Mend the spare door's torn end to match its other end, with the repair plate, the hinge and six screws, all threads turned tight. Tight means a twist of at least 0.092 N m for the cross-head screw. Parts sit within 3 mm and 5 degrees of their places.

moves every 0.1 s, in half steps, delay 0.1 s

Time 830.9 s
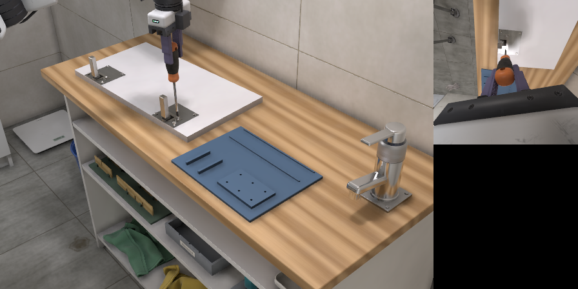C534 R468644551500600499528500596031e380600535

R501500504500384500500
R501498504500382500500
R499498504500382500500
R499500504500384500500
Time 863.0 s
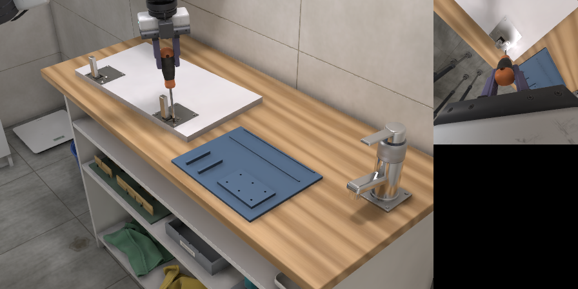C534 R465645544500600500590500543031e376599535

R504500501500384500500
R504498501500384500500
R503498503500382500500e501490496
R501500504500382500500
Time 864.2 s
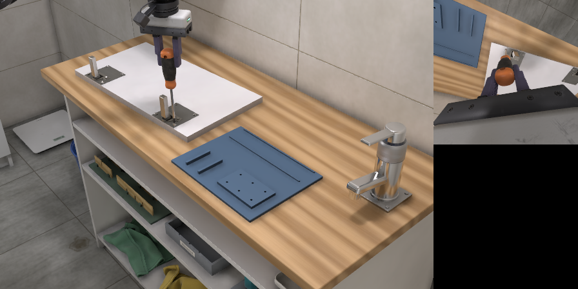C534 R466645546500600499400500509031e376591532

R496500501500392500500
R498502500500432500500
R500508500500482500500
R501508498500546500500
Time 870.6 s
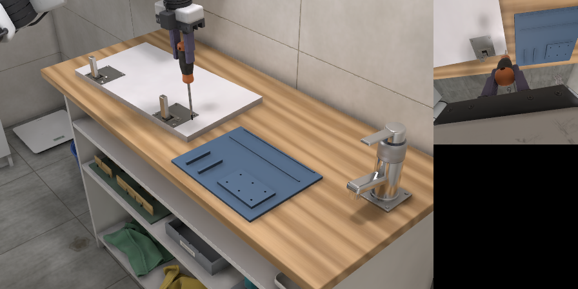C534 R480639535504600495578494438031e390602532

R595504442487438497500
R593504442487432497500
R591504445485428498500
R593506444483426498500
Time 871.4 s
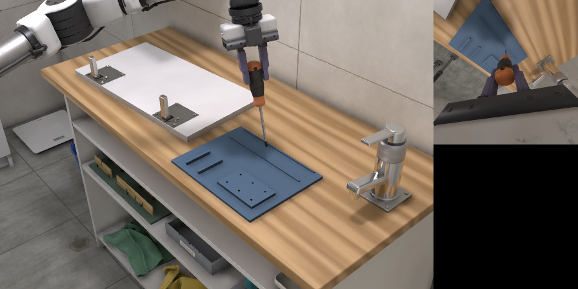C534 R520641511515597480594492534031e423604512

R567514461486456503500
R551524471490464502500
R535530481492472502500
R519532493494482501500
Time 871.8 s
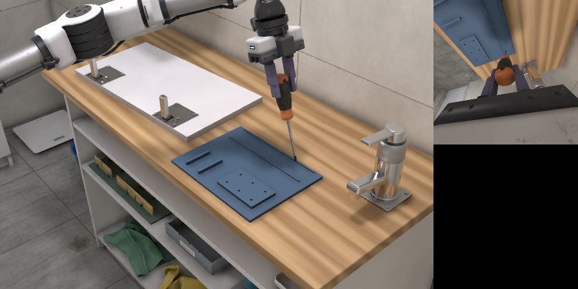C534 R531645505519596477582498557031e432606503

R508528498496488501500
R500516500
hold
R499500502498500500500
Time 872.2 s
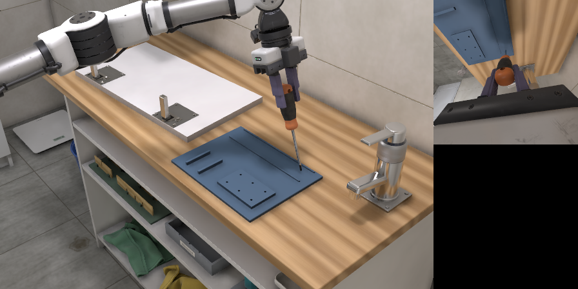C534 R533650504520595476577500563031e433609502

hold
R500500500
R500498500500500500506
R502502500
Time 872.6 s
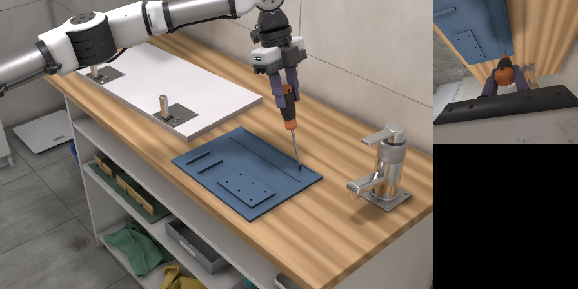C534 R532650504520595476577500563031e433609502

R503508497
R503510497
R498508500
R489508513502500500500
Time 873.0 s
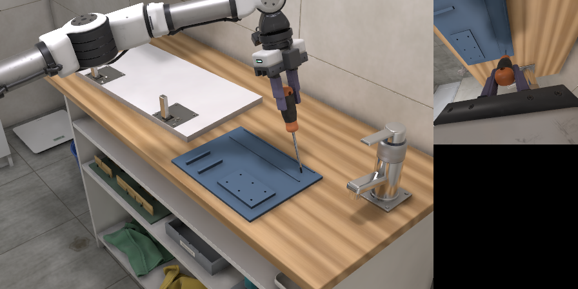C534 R533651504520595476577500563031e433610502

R480512526504500501500
R472522536508500506506
R466530539511500510500
R465542544513500511500
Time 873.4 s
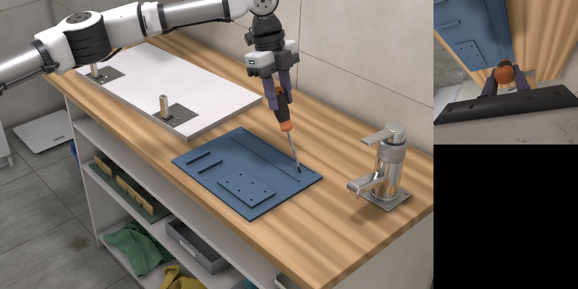C534 R527655511517597480577499564032e429611508

R462552546514500513500
R462560546514500513500
R465566542515500513500
R470570536515500511500
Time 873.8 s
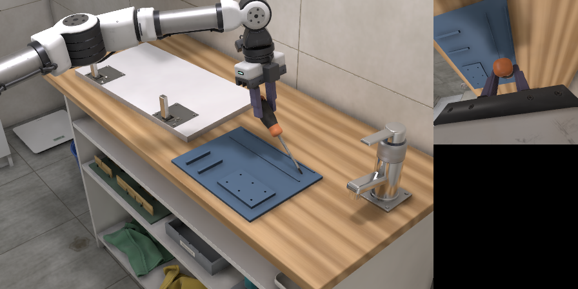C534 R519668521508599490577500564032e425615512

R476570529513500509500
R482566521510500508500
R489558513508500506500
R492546510506500507500
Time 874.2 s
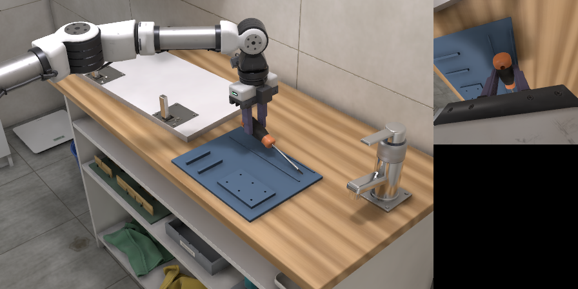C534 R515682525502600497577500564032e425620513

R495536505505500505500
R499522502
R500514500
R500506500
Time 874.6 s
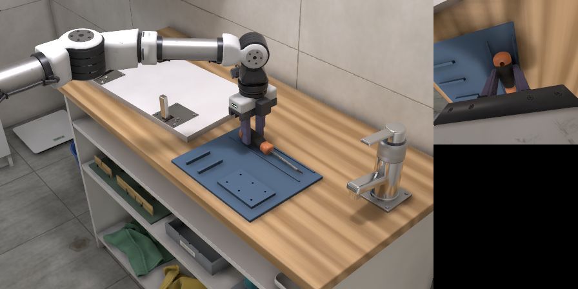C534 R515687526500600500577500564032e425622512

hold
hold
R500502500500500500518
hold
hold
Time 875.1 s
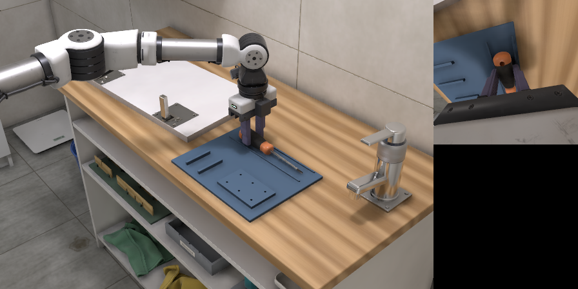C534 R515688526501600499577500564032e425623513

hold
hold
hold
R500492500
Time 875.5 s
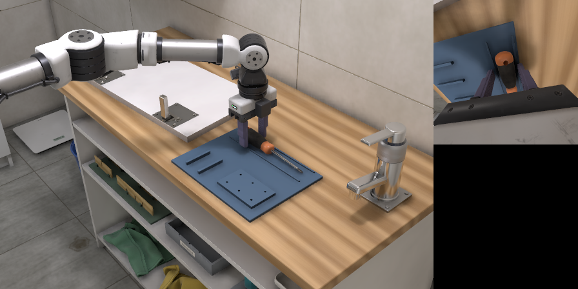C534 R515688526501600499577500564050e425623513

R500478500
R500458500
R500438500
R500430500
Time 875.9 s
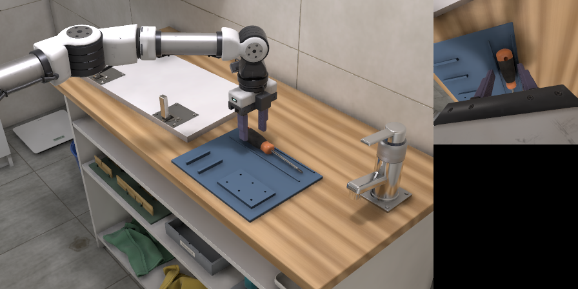C534 R515679526501600499577500564050e425618513

R500434502
R500444502
R500456500
R500470498
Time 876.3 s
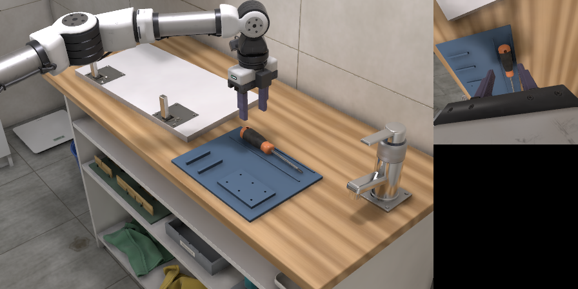C534 R515667526501600499577500564050e425612512

hold
hold
hold
hold
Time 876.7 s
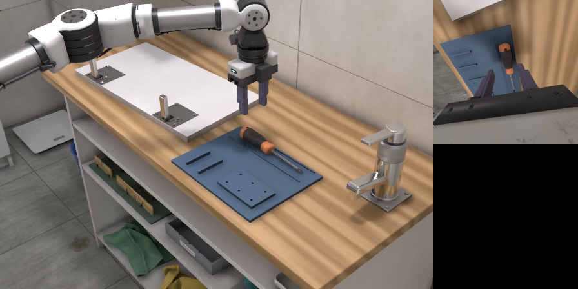C534 R515665526501600499577500564050e425611512

hold
hold
hold
hold
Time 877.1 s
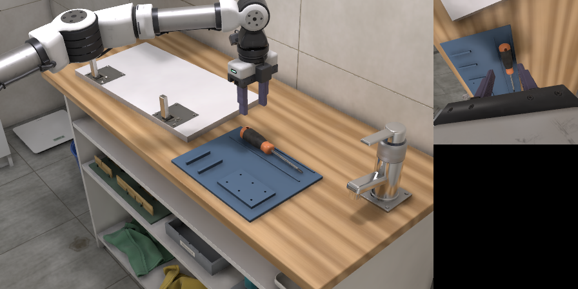C534 R515665526501600499577500564050e425611512

hold
hold
hold
hold
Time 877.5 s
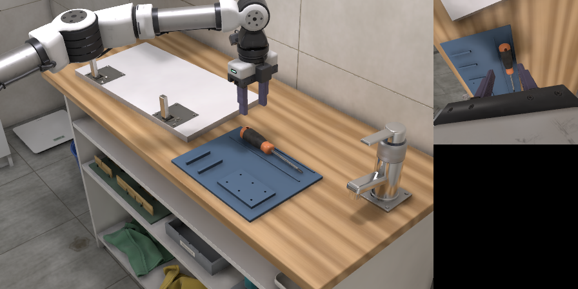C534 R515665526501600499577500564050e425611512

done
